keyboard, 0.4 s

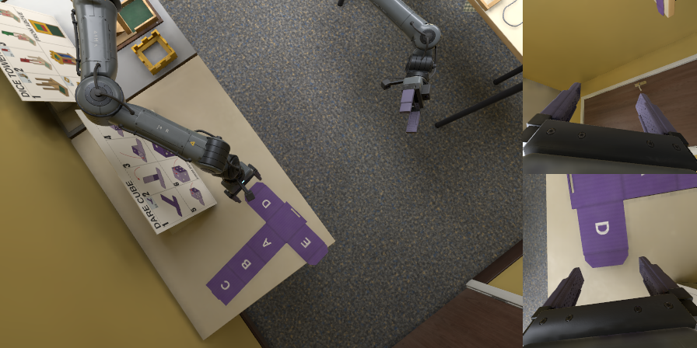R -42 1030 68, 27 93 -24, -67 0 -74, 94. L 443 868 260, -32 -21 -92, 53 77 -36, 94. Base. Camera 1824, 1 99 11, 100 -1 0

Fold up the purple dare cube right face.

R> d18 f33 s9 e3
